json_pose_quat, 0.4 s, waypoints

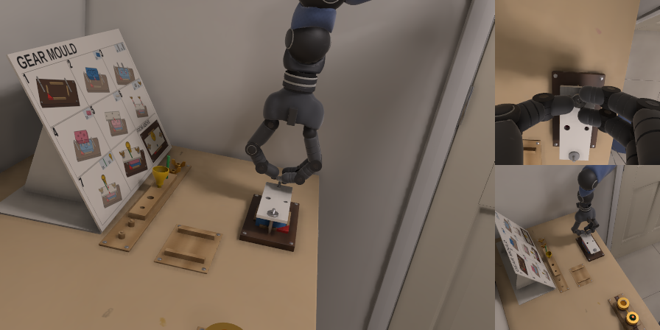R 773 -407 890, 0 0 -100, -92 -39 0, 5, tips 0 -16 160, 15 11 161, -15 12 161. Base. Camera 438 355 1243, 44 -81 -38, -84 -53 16
{"arm": {"position": [0.773, -0.407, 0.890], "rotation": [0.001, -0.834, 0.552, 0.003], "gripper": 0.005, "thumb": [0.000, -0.016, 0.160], "index": [0.015, 0.011, 0.161], "middle": [-0.015, 0.012, 0.161]}, "base": [0.000, 0.000, 0.000]}

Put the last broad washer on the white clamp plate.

{"arm": {"position": [0.774, -0.406, 0.890], "rotation": [0.002, -0.833, 0.553, -0.002], "gripper": 0.000, "thumb": [0.000, -0.011, 0.157], "index": [0.015, 0.008, 0.159], "middle": [-0.015, 0.008, 0.159]}}
